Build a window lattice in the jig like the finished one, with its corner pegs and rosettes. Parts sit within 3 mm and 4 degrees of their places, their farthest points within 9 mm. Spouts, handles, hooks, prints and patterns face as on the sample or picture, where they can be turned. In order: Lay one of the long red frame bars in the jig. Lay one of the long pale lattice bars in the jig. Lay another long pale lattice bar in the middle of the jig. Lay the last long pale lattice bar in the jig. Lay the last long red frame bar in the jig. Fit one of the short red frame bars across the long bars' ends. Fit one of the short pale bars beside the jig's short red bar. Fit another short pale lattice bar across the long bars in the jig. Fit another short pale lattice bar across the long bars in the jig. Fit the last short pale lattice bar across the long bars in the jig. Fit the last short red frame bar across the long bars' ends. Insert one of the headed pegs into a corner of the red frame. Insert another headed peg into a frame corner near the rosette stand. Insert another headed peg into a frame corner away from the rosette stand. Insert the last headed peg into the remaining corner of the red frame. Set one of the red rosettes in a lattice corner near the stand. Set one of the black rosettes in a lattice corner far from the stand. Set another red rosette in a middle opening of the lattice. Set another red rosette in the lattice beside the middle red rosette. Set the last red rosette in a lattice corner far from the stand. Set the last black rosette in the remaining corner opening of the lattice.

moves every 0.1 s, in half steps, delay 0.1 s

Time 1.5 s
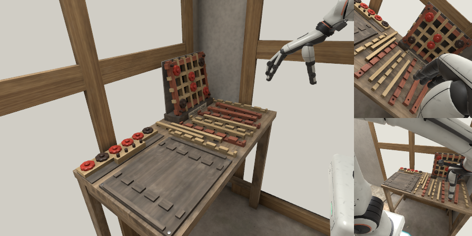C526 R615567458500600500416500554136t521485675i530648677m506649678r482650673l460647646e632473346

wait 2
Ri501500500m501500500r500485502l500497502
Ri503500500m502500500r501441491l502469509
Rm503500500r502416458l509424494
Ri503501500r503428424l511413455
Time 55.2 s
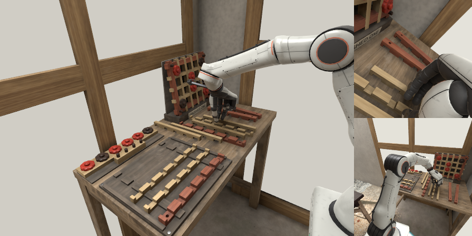C526 R546620482499600500561500579017t522547676i533585678m509586678r486557594l470556585e599526381

hold
R501498498
hold
R501500498
R503512499501500498500
R503522499
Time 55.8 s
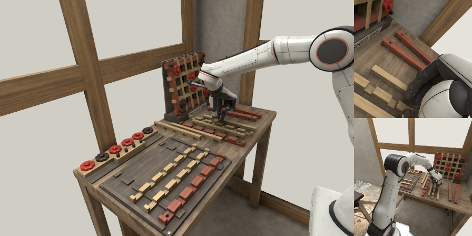C526 R546622482499600501561500579017t522547676i533585678m509586678r486557594l470556585e599526381

R499520494
R495510490t500498500i500502500m500502500
R493506488
R496508491
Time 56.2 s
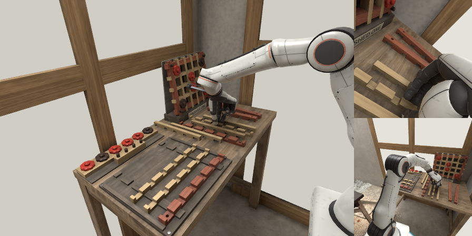C526 R545625481500600501561499579020t521546676i533587678m509588678r486557594l470556585e598527381

R499516494
R499520497t500498501
R501510498
hold
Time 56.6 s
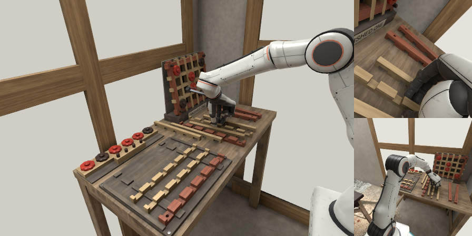C526 R544628480500600501561500579022t521545677i533587678m509587678r486557594l470556585e597527382

Rt500501500
Rt500504500i500497500m500497500
Rt500507500i500495500m500495500
Ri500495500m500495500
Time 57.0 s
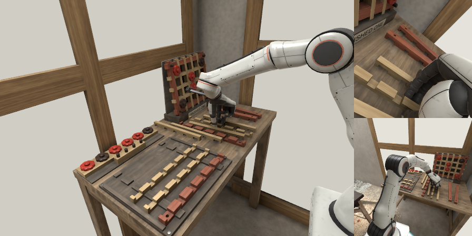C526 R544628480499600501561500579015t521548677i533585678m509585678r486557594l470556585e597527382

Rt500501500i500497500m500499500
Rt501513496i499494498m499494497r500500498l500500498
Rt502526490i498489495m499489494r500500496l500500496
Rt504535485i497485493m499484492r500500496l501500496
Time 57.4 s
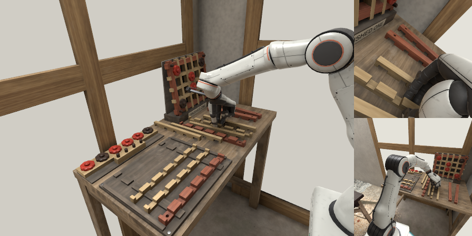C526 R544628480499600501561500579012t521550677i533584678m509584678r486557591l470556582e597527382

Rt504533487i497484494r500500496l501501496
Rr500500496l501501496
Rr500500496
R501494498t503532487r500501496l500501497
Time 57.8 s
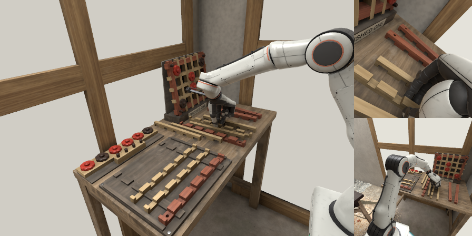C526 R544628480499600501561500579012t522551676i533584678m509584678r486557587l470557578e597527382

R501476498r500501496l500501497
R501454498
R495438492500496500500r499501496l500501497
R487436480500490500500
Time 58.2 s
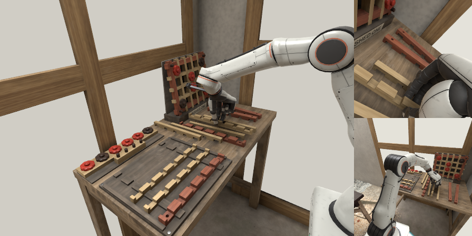C526 R543618479499600501560500580012t522551676i533584678m509584678r486558582l469558574e599525380

R471454460498478499500
R459480441497470501500i498483494r500502498l500501498
R452494431497464501500
R453496432497462501500
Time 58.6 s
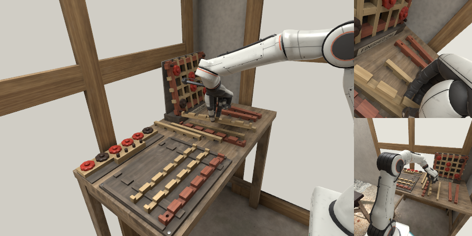C526 R534614466500600499539501592012t522551676i534583678m509584678r486560580l469560572e602521372

R452498431497462501500
R453498432496464502500
R452498431496464502500
R452498431496462502500
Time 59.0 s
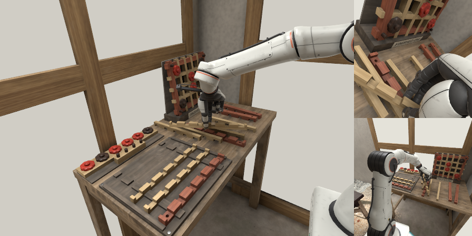C526 R524614453500600498516502599012t522551676i534583678m509584678r486560579l469560572e606519365

R449498432496462502500
R447498435496464502500
R444498436496464502500
R443500437496462502500
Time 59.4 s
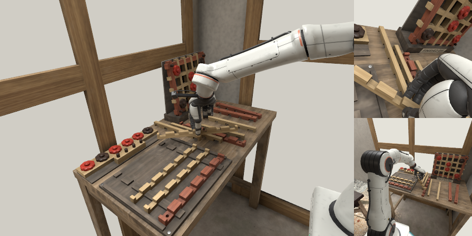C526 R512614439501600496487504599012t522551676i534583678m509584678r486560579l469560572e607518361

R439498440496462502500
R438498444496464502500
R436498445496464502500
R433498445496462502500
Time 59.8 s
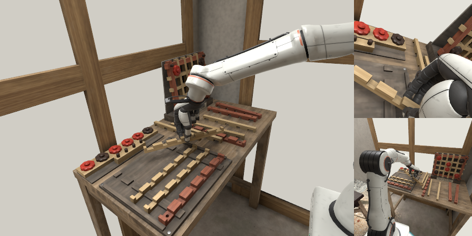C526 R495614424503600495456506590012t522551676i534583678m509584678r486560579l469560572e605518360

R435498446496462502500
R434498444496462502500
R434498444496462502500
R435498446495464504500
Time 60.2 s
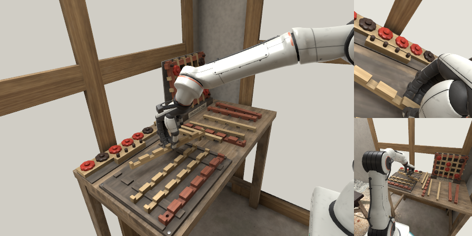C526 R482614413505600494435507576012t522551676i534583678m509584678r486560579l469560572e599520360

R442510453495470504500
R452524460496474502500
R473534476496484502500
R493534493498494503500
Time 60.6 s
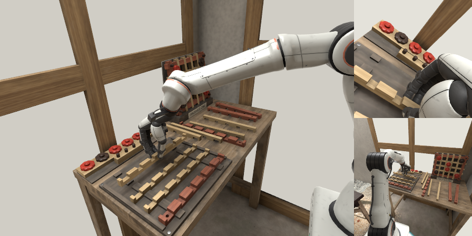C526 R472618405506600493422509562012t522551676i534583678m509584678r486560579l469560572e592523361

R502522501
hold
hold
R502498501
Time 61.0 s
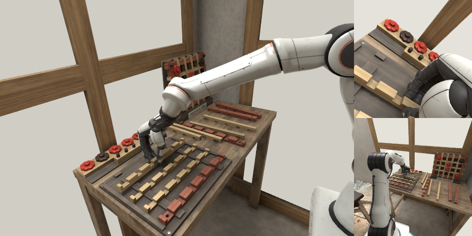C526 R472622405505600493422508561012t522551676i534583678m509584678r486560579l469560572e592524362

hold
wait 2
R503498502
hold
hold
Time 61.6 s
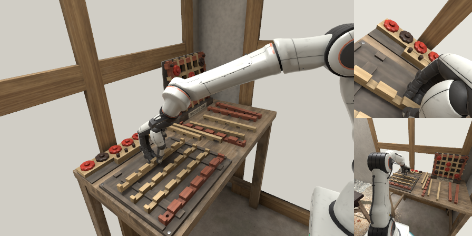C526 R472622405505600493422508561012t522551676i534583678m509584678r486560579l469560572e592524362

hold
R503498499502502504500
R506498499506502506500
R507502497504502505500
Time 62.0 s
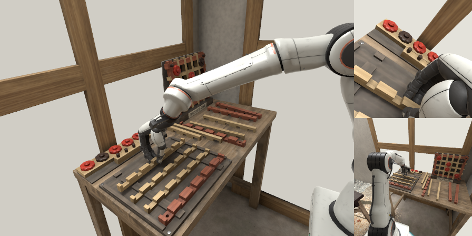C526 R472622405502600495422505562012t522551676i534583678m509584678r486560579l469560572e593523361

R503506499
R502506501503500499500
R502502501504500498500t504532487i496483493r499501500
R502500501503500499500
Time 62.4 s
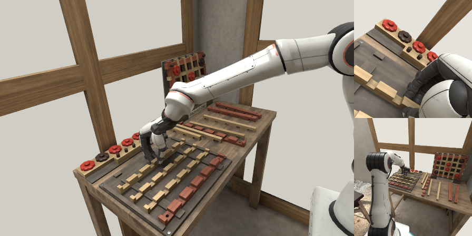C526 R472623405503600497422504563012t522551676i534583678m509584678r486560579l469560572e593523361

R501500503503500502500
R500500504504500505500
R500500504505500508500
R502502501506500509500
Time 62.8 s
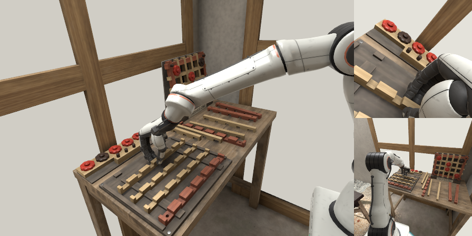C526 R471624405500600499422500563012t521550676i533583677m509583677r485561580l469560572e593523360

R504504498506500509500
R503506499
R503506502
hold
